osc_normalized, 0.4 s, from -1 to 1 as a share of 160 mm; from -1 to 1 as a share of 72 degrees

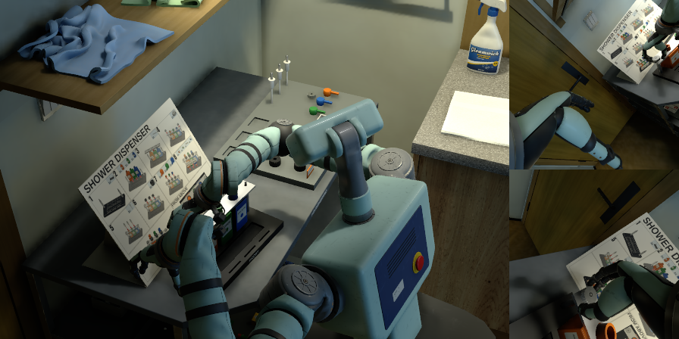R 472 101 123, -1 -1 -100, 90 43 -1, 30, tips 13 18 104, 20 61 106, 5 60 105. L 302 383 315, 0 0 -100, -100 0 0, 81, tips 13 10 103, 18 -89 104, 3 -90 105. Base. Camera -395 1083 1329, 44 -65 -61, -84 -55 -2

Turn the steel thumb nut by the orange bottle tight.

[0.004, 0.003, 0.001, 0.005, -0.008, 0.142, 0.26, 0.000, 0.000, 0.000, 0.000, 0.000, 0.000, 0.000, 0.000, 0.000, -0.001, 0.003, 0.000, 0.000, 0.000, 0.000, -1.00, 0.000, 0.000, 0.000, 0.000, 0.000, 0.000, 0.000, 0.000, 0.000, 0.000, 0.000, 0.000]
